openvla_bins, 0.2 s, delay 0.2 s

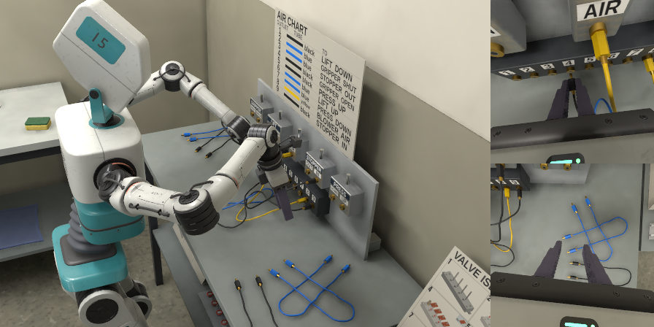R 113 131 1569, 27 78 57, 26 51 -82, 45. L 106 39 2008, 49 62 62, 38 49 -78, 14. Base. Camera 2010, 1 -85 -52

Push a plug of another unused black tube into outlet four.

128 128 128 128 128 128 91 131 128 129 128 128 128 0 128 128 128
